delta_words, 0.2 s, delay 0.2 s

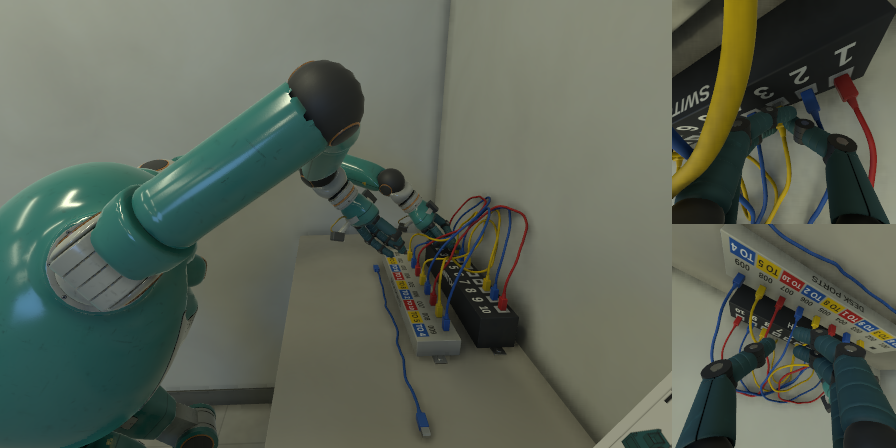R 122 311 726, 68 73 4, -41 34 85, 19, tips 0 -18 145, 12 18 147, -12 18 147. L 304 379 908, 71 70 -7, 37 -28 89, 0, tips 0 7 143, 12 5 141, -12 -14 148. Base. Camera 479, 0 33 94, 100 1 0

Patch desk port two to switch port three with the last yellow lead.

R right 1 down 1 tipaway 0 close 1t500501500i500500500m500500500 L right 1 down 19 away 1 tipleft 1t500472481i500513492m500533483 B500500500
